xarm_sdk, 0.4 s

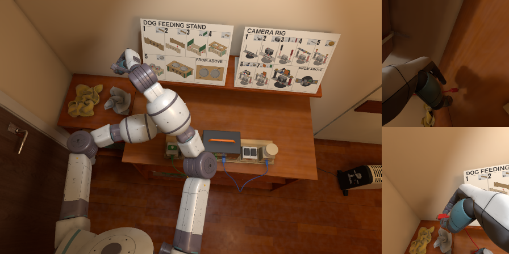R 859 276 1290, -4 70 -72, 100 8 2, 3, tips 22 41 152, 24 73 155, 9 56 79. L 861 169 841, -13 61 -78, -98 -21 0, 23, tips 22 -28 153, 22 -88 154, 9 -54 92. Base. Camera 321 -196 2181, 37 9 -93, 27 -96 1
right.set_servo_cartesian([858.5, 276.2, 1290.2, 178.3, -44.3, 95.7])
right.set_gripper_position(19)
right.move_thumb(21.5, 41.3, 152.5)
right.move_index(24.0, 73.1, 154.9)
right.move_middle(8.8, 55.6, 79.0)
left.set_servo_cartesian([860.6, 168.6, 841.5, 179.7, 38.8, -78.3])
left.set_gripper_position(166)
left.move_thumb(21.5, -27.5, 153.2)
left.move_index(22.2, -88.4, 154.5)
left.move_middle(8.8, -54.0, 92.4)
base.move(0.0, 0.0, 0.0)

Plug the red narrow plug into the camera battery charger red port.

right.set_servo_cartesian([859.1, 276.1, 1288.0, 178.3, -44.3, 95.7])
right.set_gripper_position(0)
right.move_thumb(24.6, 64.1, 144.6)
right.move_index(28.0, 48.1, 144.8)
right.move_middle(8.6, 54.8, 79.6)
left.set_servo_cartesian([879.7, 190.9, 799.6, 179.7, 37.0, -63.9])
left.set_gripper_position(167)
left.move_thumb(21.6, -27.1, 153.3)
left.move_index(22.4, -88.1, 154.5)
left.move_middle(8.8, -54.1, 92.1)
base.move(-0.1, -0.2, 0.0)
